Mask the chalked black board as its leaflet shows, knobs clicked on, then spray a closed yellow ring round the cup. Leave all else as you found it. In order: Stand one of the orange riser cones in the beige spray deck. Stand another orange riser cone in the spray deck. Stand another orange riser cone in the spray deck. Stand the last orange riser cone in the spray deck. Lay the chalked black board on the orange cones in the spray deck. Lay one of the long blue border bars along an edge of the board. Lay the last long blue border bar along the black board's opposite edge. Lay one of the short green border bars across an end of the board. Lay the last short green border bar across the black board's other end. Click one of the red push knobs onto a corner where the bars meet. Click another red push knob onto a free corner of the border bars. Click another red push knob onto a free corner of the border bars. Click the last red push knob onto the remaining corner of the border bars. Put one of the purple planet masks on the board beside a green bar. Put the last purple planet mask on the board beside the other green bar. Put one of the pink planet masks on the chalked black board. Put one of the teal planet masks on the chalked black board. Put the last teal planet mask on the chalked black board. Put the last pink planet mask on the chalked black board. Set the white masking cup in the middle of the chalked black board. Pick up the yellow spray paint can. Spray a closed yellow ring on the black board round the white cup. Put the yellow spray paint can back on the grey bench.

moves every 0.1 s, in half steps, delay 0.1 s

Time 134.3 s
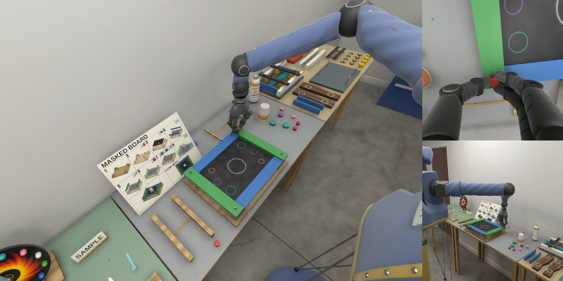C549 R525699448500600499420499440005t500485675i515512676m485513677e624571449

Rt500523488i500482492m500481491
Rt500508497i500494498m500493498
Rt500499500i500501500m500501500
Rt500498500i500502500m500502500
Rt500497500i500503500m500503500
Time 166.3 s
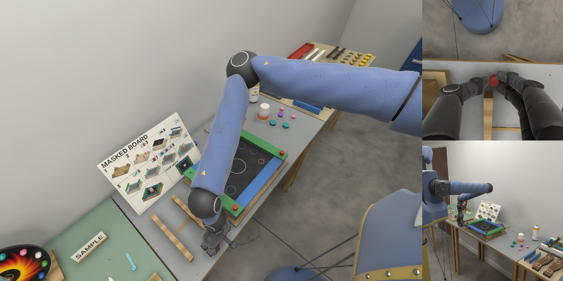C549 R491720307500600500430500429011t500483677i515515678m485517678e521587397

R501496497t500510496i500493497m500494497
R499478498
R498456501
R497432507e507452512
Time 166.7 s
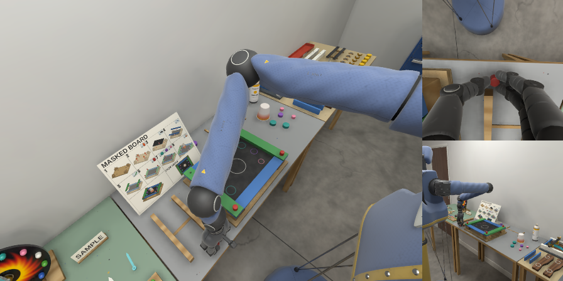C549 R491718307500600500430500429008t500485676i515515678m485516677e522586397

R497416514e513434522
R489406525m500493498
R484408540t500510496i500492497
R473426563t500512495i500490496m500491497
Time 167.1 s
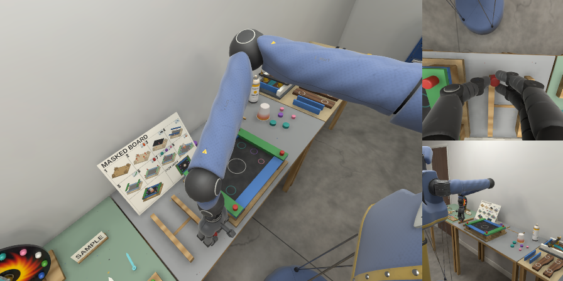C549 R489699311500600500430500429008t500485676i515515678m485516677e524573401

R467456581e546456545
R464478594
R459492599
R461500598
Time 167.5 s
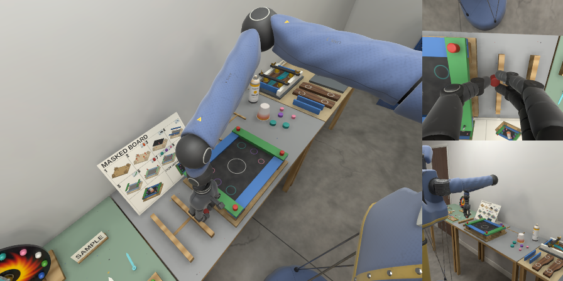C549 R482690330500600499430500429007t500485676i515514678m485516678e534562411

R461498598
R461498598e534492526
R461498598e532490523
R460496596503500501500e529492520
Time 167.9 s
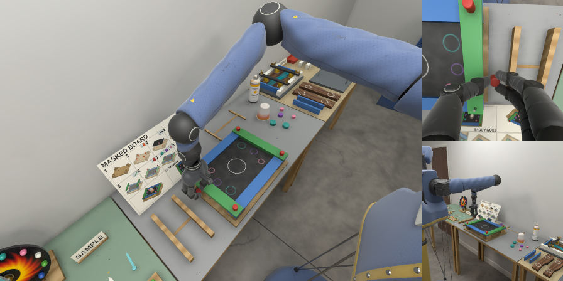C549 R473691352501600499430500429007t500485676i515514678m485516678e543562419

R463496597e521500515
R465496589e517500513
R470498574e512500509
R478498556
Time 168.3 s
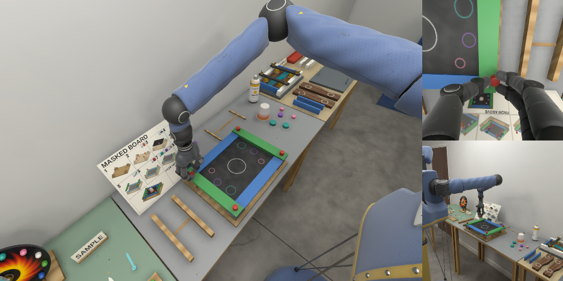C549 R465691373501600500430500429007t500485676i515514678m485516678e548560422

R483496538
R493498519
hold
hold
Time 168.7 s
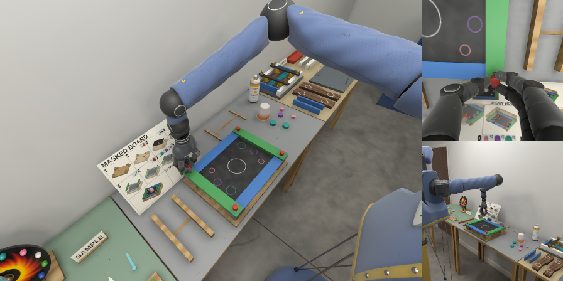C549 R462690381500600500430500429007t500485676i515514678m485516678e550560423

hold
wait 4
R501496495
hold
hold
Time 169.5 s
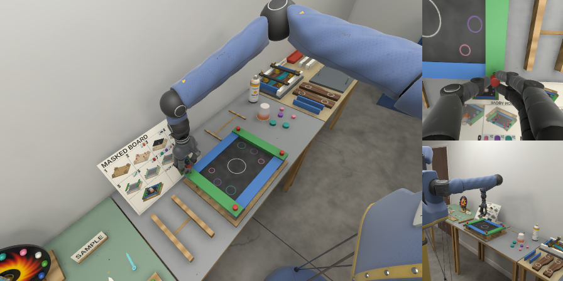C549 R462690380500600500430500429007t500485676i515514678m485516678e550560423

R501498497
R501504497
R501516497
R502524496498500501500
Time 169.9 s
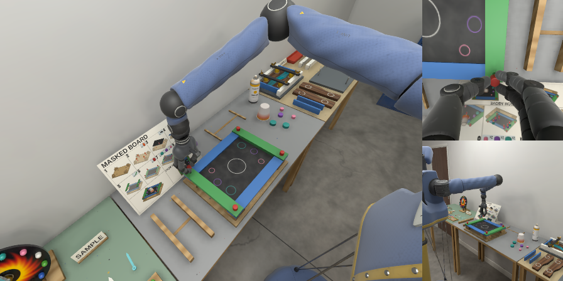C549 R462691380500600500430500429007t500485676i515514678m485516678e549560423

R502524496
R501518497
R501514497
R501510497
